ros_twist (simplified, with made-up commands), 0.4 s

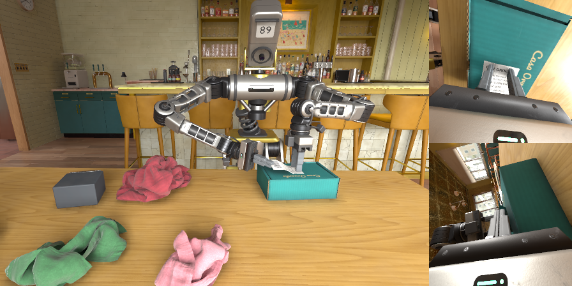R 433 -17 96, 66 75 -12, -7 -9 -99, 0. L 431 80 87, 1 0 -100, 100 6 1, 31. Base. Camera 1204 -211 402, -96 0 -28, 0 100 0

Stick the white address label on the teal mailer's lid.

right_twist: {linear: {x: 0.001, y: 0.001, z: -0.001}, angular: {x: 0.00, y: -0.01, z: 0.00}}
right_gripper: {position: 0.014}
left_twist: {linear: {x: 0.000, y: 0.000, z: 0.000}, angular: {x: 0.00, y: 0.00, z: 0.00}}
left_gripper: {position: 0.030}
cmd_vel: {linear: {x: 0.000, y: 0.000}, angular: {z: 0.000}}
